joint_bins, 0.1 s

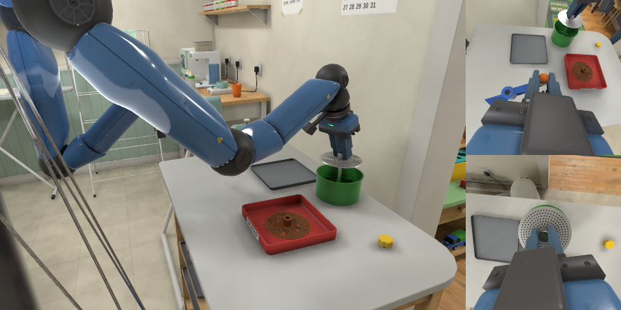R joints 1 37 80 0 -96 0, 709 -225 140, 36 0 -93, -1 -100 0, 21. L joints -28 -9 141 0 -78 0, 454 17 196, 72 -38 -59, -47 -88 0, 19. Torso joints 681. Base. Camera -9 -698 476, 54 75 -39, 81 -59 -2

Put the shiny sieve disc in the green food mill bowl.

128 127 126 128 132 128 0 128 128 128 128 128 128 0 128 128 128 128
